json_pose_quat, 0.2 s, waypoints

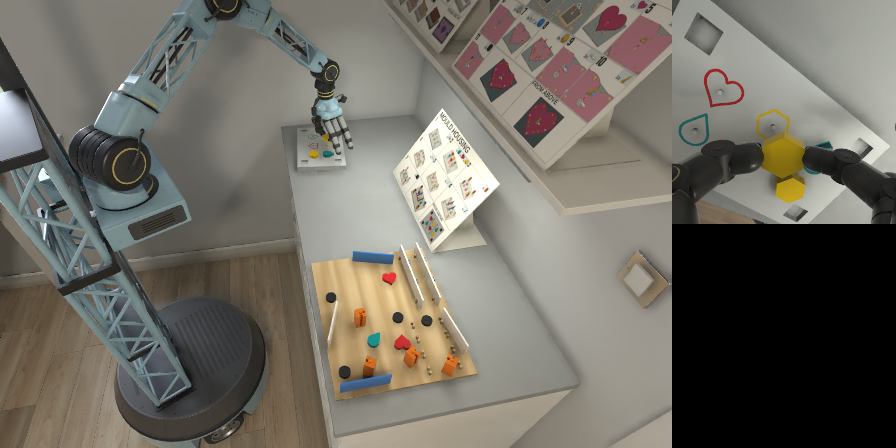R 815 168 67, 0 -6 -100, 6 -100 6, 33, tips 0 -30 158, 30 110 168, 0 26 160, -30 109 168. Camera 50 -967 966, 41 57 -71, 82 -57 1
{"arm": {"position": [0.815, 0.168, 0.067], "rotation": [0.028, 0.999, 0.029, -0.001], "gripper": 0.033, "thumb": [0.000, -0.030, 0.158], "index": [0.030, 0.110, 0.168], "middle": [0.000, 0.026, 0.160], "ring": [-0.030, 0.109, 0.168]}}

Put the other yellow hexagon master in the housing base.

{"arm": {"position": [0.820, 0.181, 0.046], "rotation": [0.024, 1.000, -0.004, 0.002], "gripper": 0.018, "thumb": [0.000, -0.027, 0.157], "index": [0.030, 0.109, 0.169], "middle": [0.000, 0.022, 0.159], "ring": [-0.030, 0.109, 0.169]}}
